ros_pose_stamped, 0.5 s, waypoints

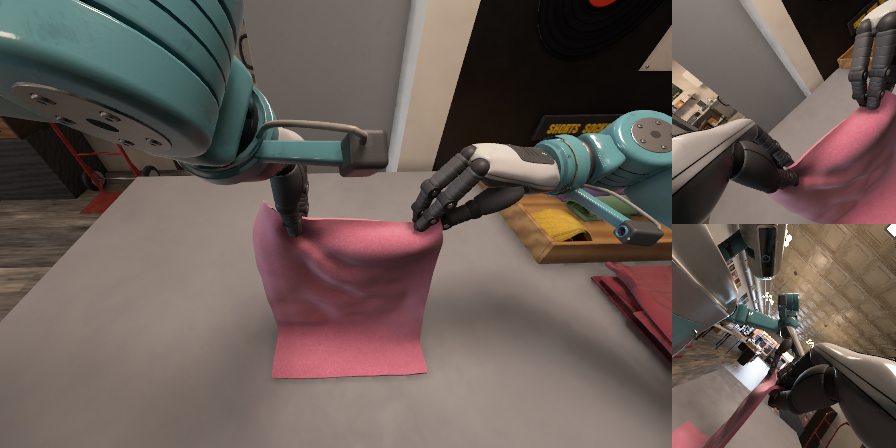R 416 -106 1076, -6 69 -72, -6 72 69, 0, tips 17 40 126, 22 51 126, 7 48 125. L 413 47 1080, 4 -5 -100, -100 2 -4, 0, tips 14 -38 126, 21 -52 126, 3 -48 126. Base. Head 0 43. Camera 186 0 1284, 73 0 -68, 0 -100 0
right_pose: {position: {x: 0.4156, y: -0.1063, z: 1.0761}, orientation: {x: 0.038, y: -0.927, z: -0.373, w: 0.018}}
right_gripper: {position: 0.0000}
right_thumb: {thumb_x: 0.0174, thumb_y: 0.0395, thumb_z: 0.1256}
right_index: {index_x: 0.0220, index_y: 0.0512, index_z: 0.1260}
right_middle: {middle_x: 0.0073, middle_y: 0.0481, middle_z: 0.1254}
left_pose: {position: {x: 0.4127, y: 0.0470, z: 1.0802}, orientation: {x: 0.701, y: -0.713, z: 0.033, w: 0.003}}
left_gripper: {position: 0.0000}
left_thumb: {thumb_x: 0.0145, thumb_y: -0.0375, thumb_z: 0.1255}
left_index: {index_x: 0.0212, index_y: -0.0523, index_z: 0.1261}
left_middle: {middle_x: 0.0031, middle_y: -0.0483, middle_z: 0.1261}
base: {forward: 0.0000, left: 0.0000, turn_left: 0.000}
head: {pan: 0.000, tilt: 0.749}

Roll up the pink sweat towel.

right_pose: {position: {x: 0.4565, y: -0.1084, z: 1.0280}, orientation: {x: 0.024, y: -0.926, z: -0.377, w: 0.013}}
right_gripper: {position: 0.0001}
right_thumb: {thumb_x: 0.0189, thumb_y: 0.0758, thumb_z: 0.1067}
right_index: {index_x: 0.0187, index_y: 0.0267, index_z: 0.1133}
right_middle: {middle_x: 0.0048, middle_y: 0.0373, middle_z: 0.1183}
left_pose: {position: {x: 0.4538, y: 0.0455, z: 1.0317}, orientation: {x: 0.698, y: -0.710, z: 0.077, w: -0.043}}
left_thumb: {thumb_x: 0.0191, thumb_y: -0.0744, thumb_z: 0.1080}
left_index: {index_x: 0.0187, index_y: -0.0288, index_z: 0.1144}
left_middle: {middle_x: 0.0057, middle_y: -0.0352, middle_z: 0.1187}
base: {forward: 0.0000, left: 0.0001, turn_left: 0.000}
